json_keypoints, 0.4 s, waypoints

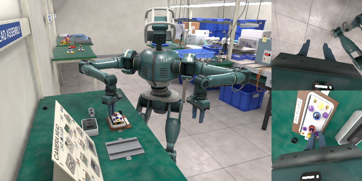R 418 -182 861, 2 -1 -100, 97 -26 2, 12. L 378 319 897, -1 1 -100, -72 -69 0, 45. Base. Camera 1410 350 1434, -87 -33 -36, -35 94 0
{"right": {"points": [416.0, -181.2, 980.9, 402.4, -177.8, 860.6, 433.4, -186.2, 861.2]}, "left": {"points": [378.9, 317.0, 1016.6, 354.5, 296.2, 896.5, 401.6, 340.9, 896.7]}, "base": [0.0, 0.0, 0.000]}

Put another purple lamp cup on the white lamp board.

{"right": {"points": [416.1, -179.9, 979.5, 395.3, -175.3, 859.0, 440.7, -188.0, 859.9]}, "left": {"points": [379.1, 317.2, 1016.3, 354.7, 296.3, 896.3, 401.7, 341.0, 896.5]}, "base": [0.1, 0.1, -0.001]}
